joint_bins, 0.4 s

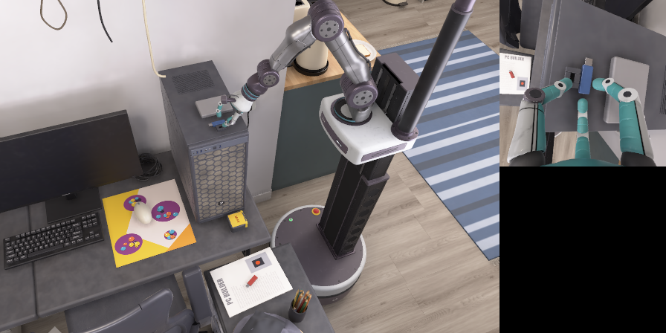R joints 15 26 122 -4 93, 485 -109 578, 57 -15 -81, -29 -96 -3, 33, tips 0 -23 123, 19 11 123, -20 12 123. Torso joints 894. Camera 808 846 1584, -25 -57 -78, -93 36 4

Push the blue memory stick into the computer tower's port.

127 131 122 130 128 71 128 128 128 128 128 128 128 128 128 128
